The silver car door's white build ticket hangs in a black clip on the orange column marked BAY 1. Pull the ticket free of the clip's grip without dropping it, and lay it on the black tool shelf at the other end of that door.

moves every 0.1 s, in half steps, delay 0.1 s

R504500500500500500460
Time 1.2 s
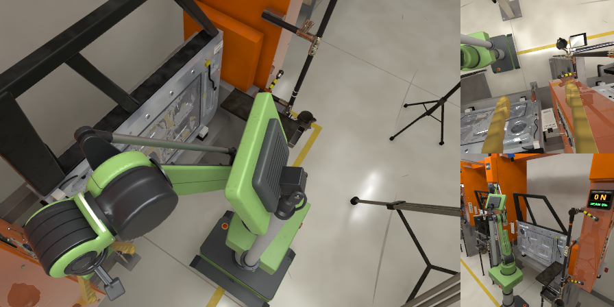C559 R457674280500600499446499416096e539694342

R490500506497502501460
R470500515492504502460
R444500532484508504500
R427498545480512507460
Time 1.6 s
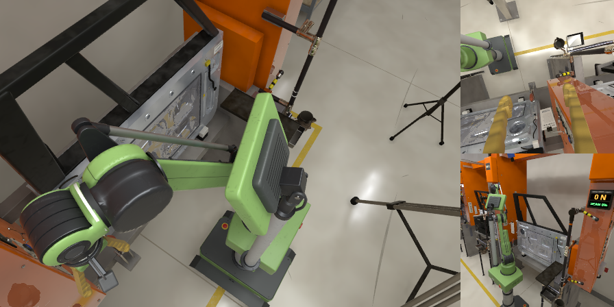C559 R453674282499600495445496417085e538694343

R418496556476514509460
R414496563473516510460
R420496573472518512463
R430496579471522513500
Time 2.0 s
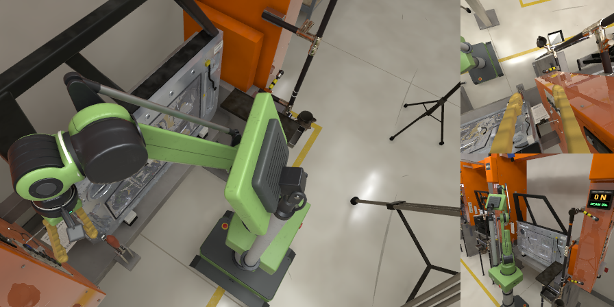C559 R435674295493597478437478426049e537692353

R447498578471524513500
R465502579473526514500
R483510576474528513500
R501518570475528511500
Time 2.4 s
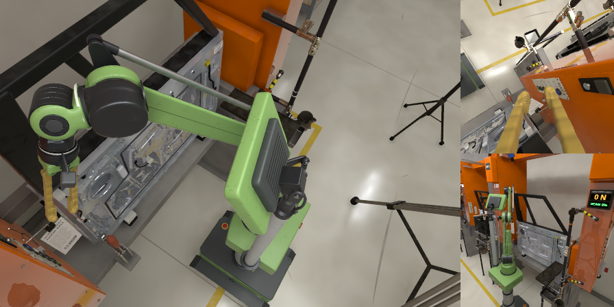C559 R424675312480590461428459444026e550687366

R511528564476530509500
R514540559477530507500
R510554554476532505500
R504566549477532500500
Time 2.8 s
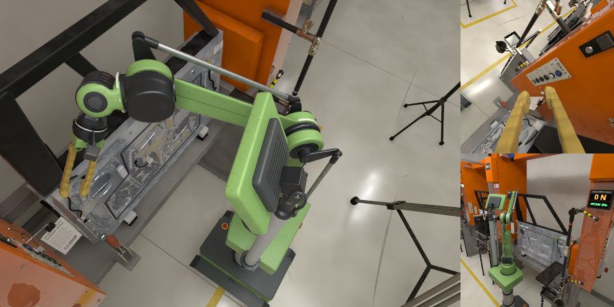C559 R426682326466580451421447469026e574684374

R495578544476530497500
R486588536478530494500
R479596532477530491500
R474600529478530490500
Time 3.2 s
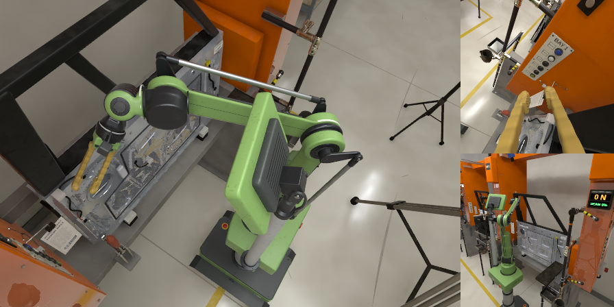C559 R423699335456571445416446497026e591685376

R473604526477528489500
R472606523477526489500
R473604521475526488500
R474602520475526488500
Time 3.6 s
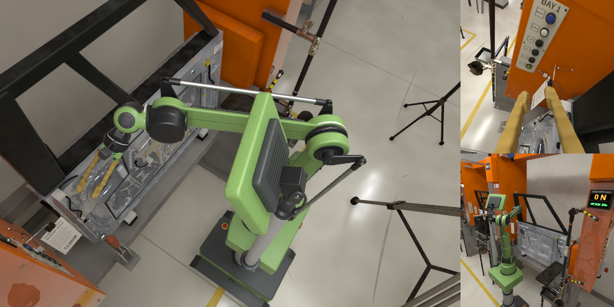C559 R417722341451564442414454523026e595685375

R476602521475526488500
R477602519473524487500
R478598517472524488500
R479592516474522489500
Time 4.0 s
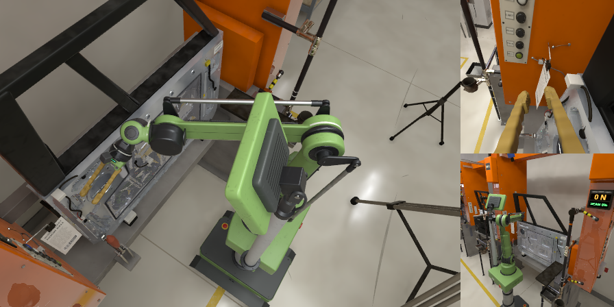C559 R412743345445556438417469546026e592685374

R485582514476518490500
R486572512478516490500
R488556509483512493500
R491540507490510494500
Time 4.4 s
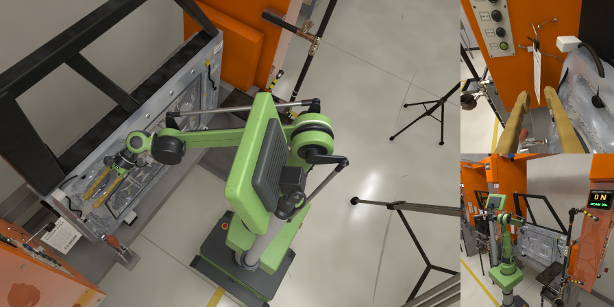C559 R407762348440548436422486561026e582684374

R495524504493506496500
hold
hold
hold
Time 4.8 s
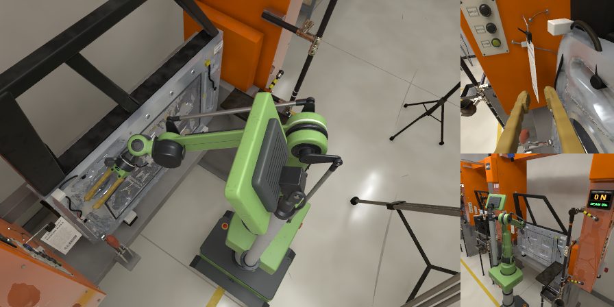C559 R406765349439547436424489564026e580684374

hold
hold
R504496498
R505494496
hold
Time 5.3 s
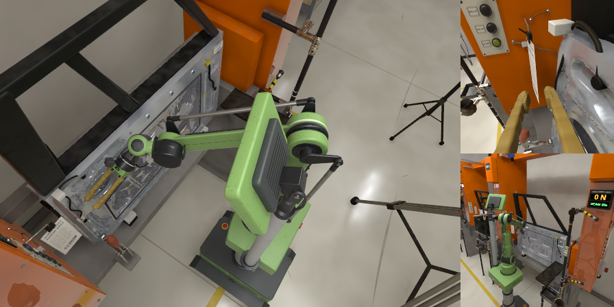C559 R407765349440547436424489564026e580684374

hold
hold
R489512484501498498500
R475528471
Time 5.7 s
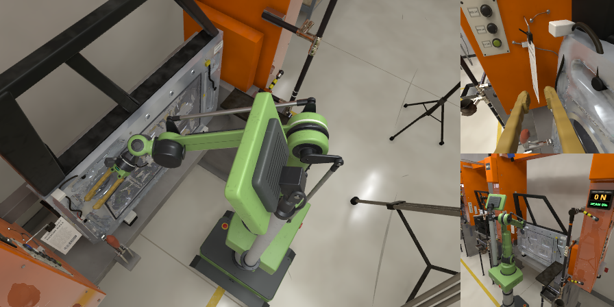C559 R407765349440547436424489564026e580684374

R463538464500496496500
R466538464502492492500
R467536462502492492500
R465538461504494493500
